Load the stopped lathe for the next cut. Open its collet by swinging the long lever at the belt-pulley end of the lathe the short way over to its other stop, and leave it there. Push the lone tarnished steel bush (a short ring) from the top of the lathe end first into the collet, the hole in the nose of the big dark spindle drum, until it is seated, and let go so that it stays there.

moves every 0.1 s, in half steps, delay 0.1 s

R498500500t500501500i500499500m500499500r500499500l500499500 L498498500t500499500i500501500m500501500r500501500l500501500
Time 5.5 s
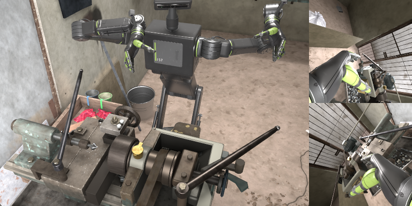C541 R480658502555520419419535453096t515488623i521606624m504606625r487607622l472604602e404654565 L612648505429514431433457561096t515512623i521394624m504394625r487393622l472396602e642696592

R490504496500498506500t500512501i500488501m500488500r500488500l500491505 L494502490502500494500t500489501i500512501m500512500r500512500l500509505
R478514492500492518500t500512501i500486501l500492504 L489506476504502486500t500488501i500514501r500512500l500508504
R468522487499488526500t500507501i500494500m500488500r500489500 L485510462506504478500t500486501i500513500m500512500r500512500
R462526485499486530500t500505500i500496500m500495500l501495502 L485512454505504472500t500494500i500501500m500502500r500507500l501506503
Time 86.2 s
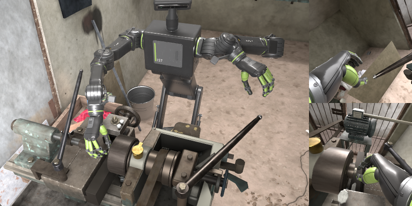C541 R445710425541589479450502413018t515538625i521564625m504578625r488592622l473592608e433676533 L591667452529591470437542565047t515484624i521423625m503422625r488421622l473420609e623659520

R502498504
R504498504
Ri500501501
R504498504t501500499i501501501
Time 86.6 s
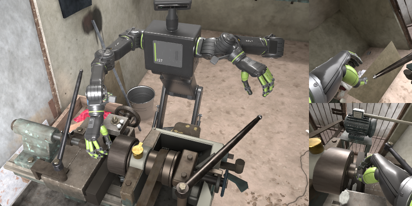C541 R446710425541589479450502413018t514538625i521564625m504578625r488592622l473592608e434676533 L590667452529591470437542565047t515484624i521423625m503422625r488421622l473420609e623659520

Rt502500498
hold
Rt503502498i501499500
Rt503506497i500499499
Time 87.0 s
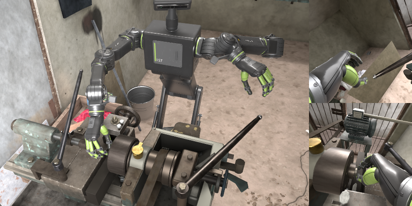C541 R446710425541589479450502413018t515538623i521565626m504578625r488592622l473592608e434676533 L590667452530591470437542565047t515484624i521423625m503422625r488421622l473420609e623660520

Rt503508497i500498498
Rt503509498i499499498
Rt502508498
R498498504i499498500
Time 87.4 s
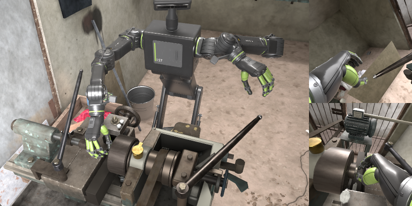C541 R446710425541589479450502413015t516541622i521565624m504578625r488592622l473592608e434676533 L590667453529591470437542565047t515484624i521423625m503422625r488421622l473420609e623660520

R492498504i500497501
R488498506
R486496506i501499500
R486492506t501506498
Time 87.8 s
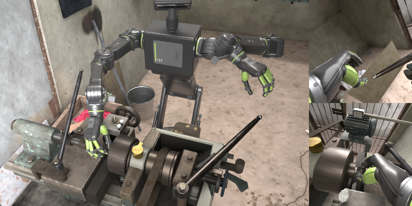C541 R445710425541589479450503413013t516543622i521563625m504578625r488592622l473592608e433676533 L591667452529591470437542565047t515484624i521423625m503422625r488421622l473420609e623660520

R488478508496500502500
R492470510492500502500i500501500
R496478510494500502500
R498492508 L500496506
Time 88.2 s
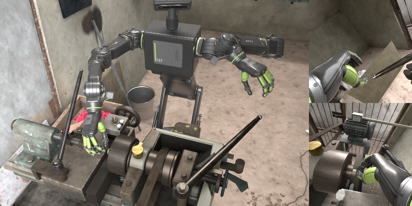C541 R444706426540589476450499413008t517548620i521564625m504578625r488592622l473592608e430674535 L590667452530591470437542565047t515484624i521423625m503422625r488421622l473420609e623659520

hold
hold
Rt498491504
hold
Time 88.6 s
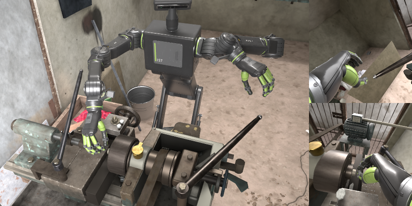C541 R444706426539589476450499413008t517548620i521565625m504578625r488592622l473592608e429674535 L591667452529591470437542565047t515484624i521423625m503422625r488421622l473420609e623660520

hold
hold
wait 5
R498500504
R498504504502500498500
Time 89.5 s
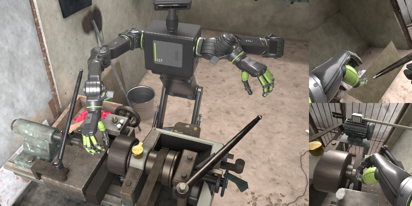C541 R444706426539589476450499413017t516539624i521565625m504578625r488592622l473592608e429674535 L591667452529591470437542565047t515484624i521423625m503422625r488421622l473420609e623660520

R498508502504500496500
R500510502
R500510502502500498500
R500508502
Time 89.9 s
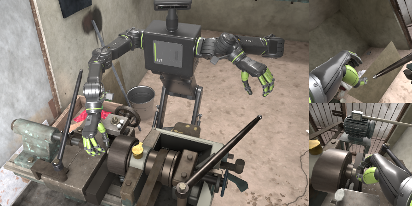C541 R444708426541589478451501413017t516539624i521565625m504578625r488592622l473592608e431675535 L591667452529591470437542565047t515484624i521423625m503422625r488421622l473420609e623660520

R500506502
R502504504
R502502504
R504500504
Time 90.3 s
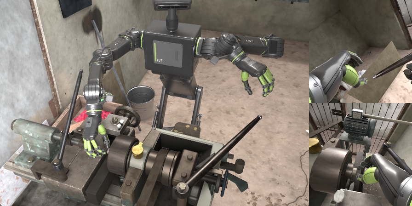C541 R444710425541588479451502413017t516539624i521565625m504578625r488592622l473592608e432676534 L591667452529591470437542565047t515484624i521423625m503422625r488421622l473420609e623660520

R504498502
R504498502
R504498504
R504498504
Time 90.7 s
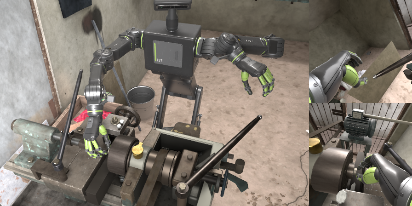C541 R445710425541588479450502413017t516539624i521565625m504578625r488592622l473592608e433676534 L591667452529591470437542565047t515484624i521423625m503422625r488421622l473420609e623660520

R502498504
R502498504
R502498504
R502498504
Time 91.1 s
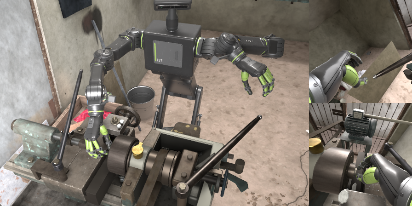C541 R446710425541588478450502413017t516539624i521565625m504578625r488592622l473592608e433676533 L591667452529591470437542565047t515484624i521423625m503422625r488421622l473420609e623660520

R504498504
Rt500502500i500500501
R504498502500500500500t500504499
Rt501506498
R504498504t502506497
Ri500501500
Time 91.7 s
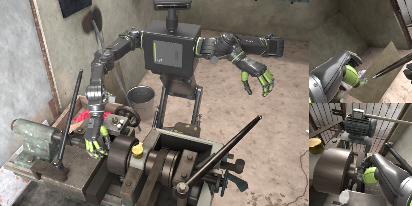C541 R446710425541589478450502413015t515542623i521565626m504578625r488592622l473592608e434676533 L590667453530591470437542565047t515484624i521423625m503422625r488421622l473420609e623660520

R502498502500500500500t503505497i501500499 L498498502
R502498502t504505497
Rt505506497i501499498
Rt506507497i501498498
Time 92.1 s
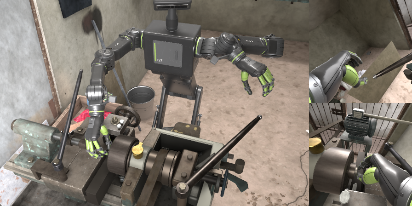C541 R446710425541589479450502413015t515542622i521565625m504578625r488592622l473592608e434676533 L590667452530591470437542565047t515484624i521423625m503422625r488421622l473420609e623660520

Rt506500498i500498499
Rt506496498i499497501
Rt505494499i499493500
Rt503493501i499493500
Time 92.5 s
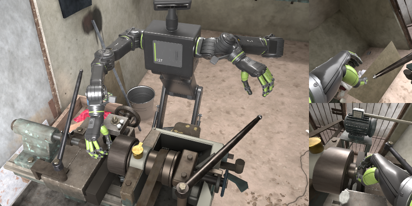C541 R446710425541589479450502413016t518540621i521564624m504578625r488592622l473592608e434676533 L590667452530591470437542565047t515484624i521423625m503422625r488421622l473420609e623660520

Rt500494503i499496501
Rt498496504i499501501
hold
Rt498509498i502507500
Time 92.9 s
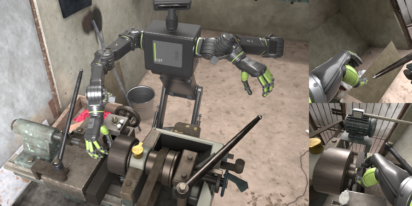C541 R446710425541589479450502413022t517532624i520561626m504578625r488592622l473592608e434676533 L590667452530591470437542565047t515484624i521423625m503422625r488421622l473420609e623660520

Rt499512496i504507500
Rt500511495i505507499
Rt502509495i504505499
R502498504t501500500i501500499
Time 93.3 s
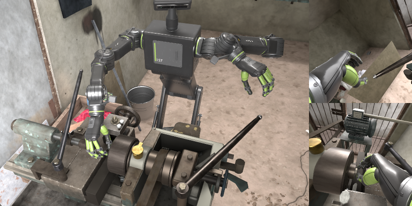C541 R446710425541589479450502413016t515542621i523569626m504578625r488592622l473592608e434676533 L590667452530591470437542565047t515484624i521423625m503422625r488421622l473420609e623660520

Rt501492503i498496500
Rt502485506i501509500 L498496506
Rt503481506
Rt504480505i502510499
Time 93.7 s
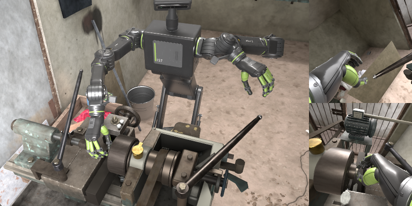C541 R446710424541589478450502413018t515541621i524570625m504578625r488592622l473592608e434676533 L590667452530591470437542565047t515484624i521423625m503422625r488421622l473420609e623660520

Rt503480505i501503500
Rt502481504i500499500
Rt500482503
Rt498484502 L500496504
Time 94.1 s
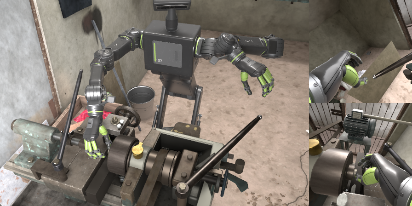C541 R445710424541589478449502414027t518537624i526579625m504578625r488592622l473592608e434676533 L590667452530591470437542565047t515484624i521423625m503422625r488421622l473420609e623660520

Rt497485501
R510500508t496486501 L500498504
Rt497487501
Rt499496501
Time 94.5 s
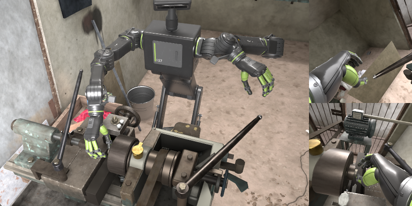C541 R446710424541589478450502414031t514531623i525578625m504578625r488592622l473592608e434676533 L590667452530591470437542565047t515484624i521423625m503422625r488421622l473420609e623660520

Rt501506500i498500500
R496500504t502509500i497500501 L496496502
hold
R494498506t501502500
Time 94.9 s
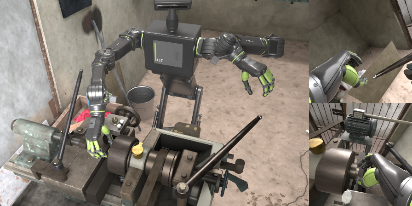C541 R447710424541589479450502413032t514531624i524578625m504578625r488592622l473592608e434676533 L591667453529591470437542565047t515484624i521423625m503422625r488421622l473420609e623660520

R490496506t501499500
R486496508 L498498504
R486496508t500499500
R488498508t500499500i499500499
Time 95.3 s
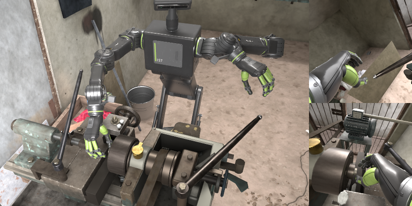C541 R445710425541589479450502413031t515532624i522578626m504578625r488592622l473592608e433676533 L591667452529591470437542565047t515484624i521423625m503422625r488421622l473420609e623660520

R492498506i499500499
R496498506t500499500i499500500
hold
hold
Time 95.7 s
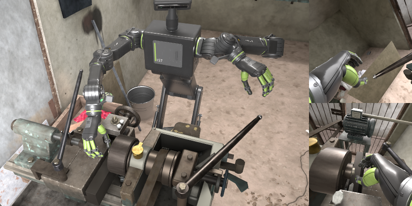C541 R443710425541589479450502413032t515531624i521578625m504578625r488592622l473592608e432676534 L590667452530591470437542565047t515484624i521423625m503422625r488421622l473420609e623660520

hold
Rt500498500i500489500
Ri500490500
Ri500490500
hold
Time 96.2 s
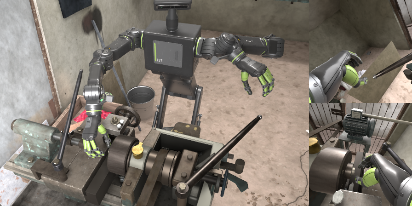C541 R443710425541589479450502413029t515529624i521570625m504578625r488592622l473592608e432676534 L590667452529591470437542565047t515484624i521423625m503422625r488421622l473420609e623660520

hold
hold
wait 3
Ri500497500
hold
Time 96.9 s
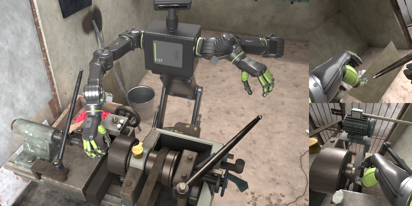C541 R443710425541589479450502413028t515529624i521565625m504578625r488592622l473592608e432676534 L590667452529591470437542565047t515484624i521423625m503422625r488421622l473420609e623660520

hold
hold
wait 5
R502498502
R506500502
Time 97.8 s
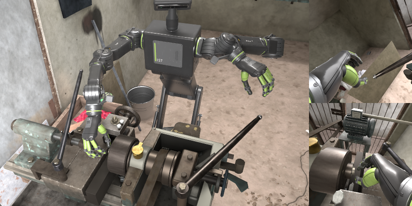C541 R443710425541589479450502413026t515529624i521562625m504578625r488592622l473592608e432676534 L590667452529591470437542565047t515484624i521423625m503422625r488421622l473420609e623660520

R508500502
R506498502
R504498502
R504498504
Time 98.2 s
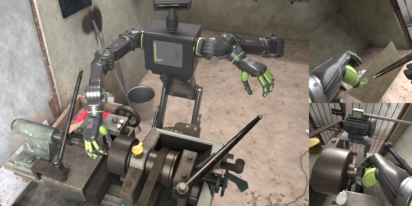C541 R445710424541589479450502413026t515529624i521562625m504578625r488592622l473592608e434676533 L591667452529591470437542565047t515484624i521423625m503422625r488421622l473420609e623660520

R504498506
hold
R502498506
R504498506
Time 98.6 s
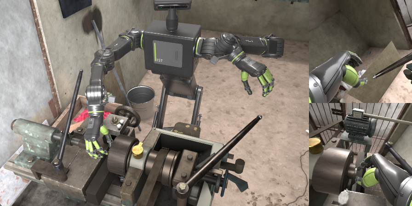C541 R446710425541589479450502413026t515529624i521562625m504578625r488592622l473592608e434676533 L590667452530591470437542565047t515484624i521423625m503422625r488421622l473420609e623660520

hold
R502498506
R500498508
hold
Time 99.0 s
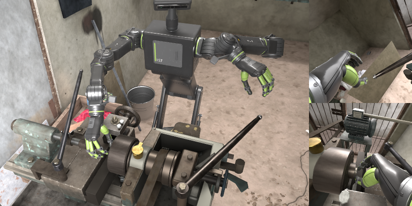C541 R446710425541589479450502414026t515529624i521563626m504578625r488592622l473592608e433676533 L590667452530591470437542565047t515484624i521423625m503422625r488421622l473420609e623660520

R496498506i500498499
R494498508i500497499
R490498508i500496499
R488496508i500495499
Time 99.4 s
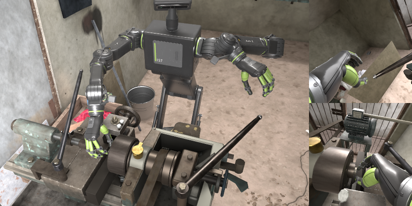C541 R445710425541589479450502413027t515529624i521563625m504578625r488592622l473592608e432676534 L591667452529591470437542565047t515484624i521423625m503422625r488421622l473420609e623660520

Ri500495499
Ri500498500
Ri500502500
R498498504i500504500
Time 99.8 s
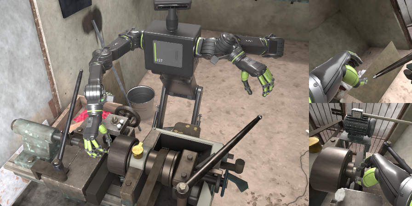C541 R444710426541589479450502413024t515529624i521558625m504578625r488592622l473592608e431676534 L590667453529591470437542565047t515484624i521423625m503422625r488421622l473420609e623660520

Ri500503500
Ri500502501
hold
R500498504
R500500504
hold
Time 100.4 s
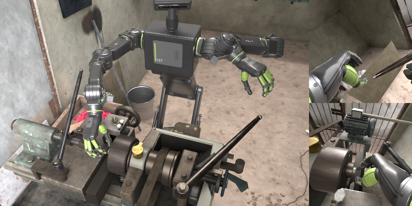C541 R444710426541589479450502413026t515529624i521562626m504578625r488592622l473592608e431676534 L590667452529591470437542565047t515484624i521423625m503422625r488421622l473420609e623660520

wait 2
R500496504
R502496504
R504496502
R504498502
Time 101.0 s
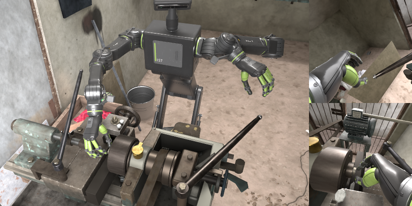C541 R444710426541589479450502413026t515529624i521562626m504578625r488592622l473592608e432676534 L590667452529591470437542565047t515484624i521423625m503422625r488421622l473420609e623660520

R502498502
R502498502
R502498502
hold
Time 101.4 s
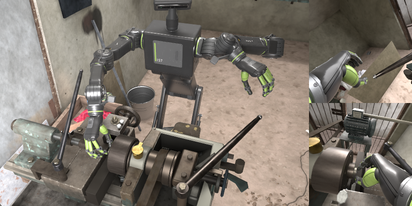C541 R445710425541589479450502413026t515529624i521562626m504578625r488592622l473592608e433676533 L591667452529591470437542565047t515484624i521423625m503422625r488421622l473420609e623660520

R500498504
hold
hold
Ri500499499
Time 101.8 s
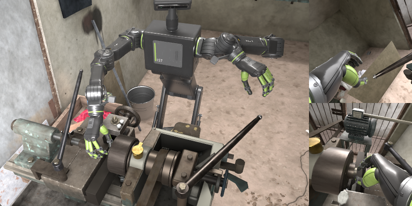C541 R445710425541589479450502413026t515529624i521562626m504578625r488592622l473592608e434676533 L590667452529591470437542565047t515484624i521423625m503422625r488421622l473420609e623660520

hold
R502496506
Ri500500501
Ri500501501
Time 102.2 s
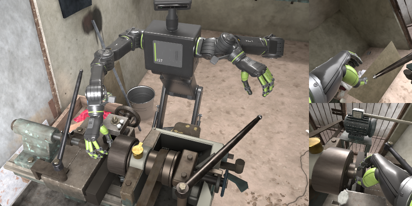C541 R445710425541589479450502413026t515529624i521562625m504578625r488592622l473592608e433676533 L590667452530591470437542565047t515484624i521423625m503422625r488421622l473420609e623660520

Ri500501501
hold
hold
Ri501499500
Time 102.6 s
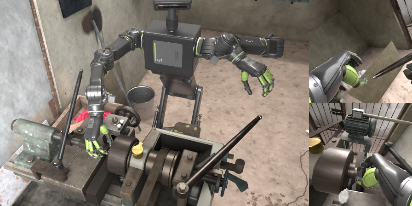C541 R446710425541589479450502413026t515529624i521563626m504578625r488592622l473592608e433676533 L590667453529591470437542565047t515484624i521423625m503422625r488421622l473420609e623660520

R500498506
Ri502498499
R502498506i501498498
R502498508
